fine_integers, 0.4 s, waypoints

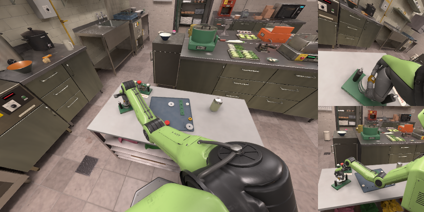R 712 -76 68, -1 9 -100, 100 7 0, 10, tips 18 29 107, 18 63 108, 6 45 64, -10 43 57. Head -28 49. Camera 119 -37 633, 58 -31 -75, -48 -88 0
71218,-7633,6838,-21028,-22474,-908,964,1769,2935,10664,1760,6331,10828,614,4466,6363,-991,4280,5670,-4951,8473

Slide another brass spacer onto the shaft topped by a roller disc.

71216,-7663,5838,-21013,-22477,-922,0,1710,3148,10544,1880,5684,10533,614,4468,6335,-985,4238,5599,-4945,8471
